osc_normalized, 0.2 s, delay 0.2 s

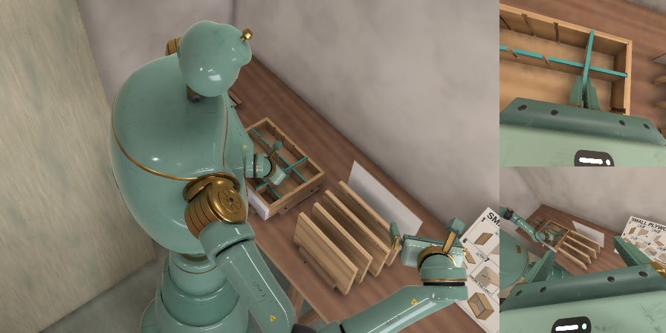R 458 -334 570, 28 79 -55, 94 -34 -1, 110. L 333 233 53, 60 32 -73, 46 -89 0, 5. Base. Camera -49 -840 1566, 14 59 -80, 98 -18 4

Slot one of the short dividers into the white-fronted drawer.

[0.000, 0.000, 0.000, 0.000, 0.000, 0.000, -1.00, 0.000, 0.000, -0.027, 0.000, 0.000, 0.000, 0.99, 0.000, 0.000, 0.000]
